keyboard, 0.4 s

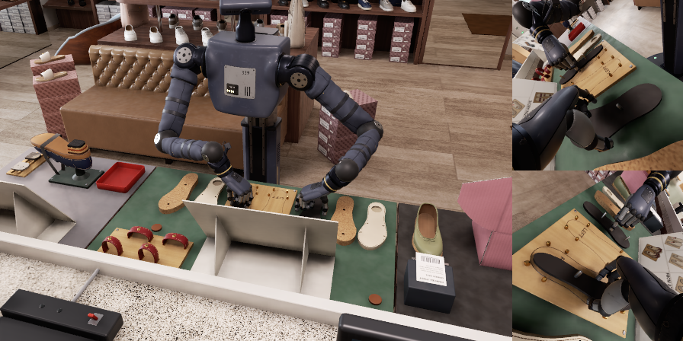R -73 959 1253, -11 99 1, 95 11 -29, 22, tips 16 22 124, 15 73 125, 7 44 67, -10 40 59, -21 39 54. L 176 957 1208, -1 100 0, 96 1 -27, 54, tips 15 0 124, 15 -94 125, 6 -43 75, -10 -40 66, -21 -39 59. Camera 988, -1 55 84, 100 1 0

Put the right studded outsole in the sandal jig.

R> d2 r10 w3 l3 x16 thumb 0 1 0 index 0 -2 0 middle 0 0 -2 ring 0 0 -1 little 0 0 -1
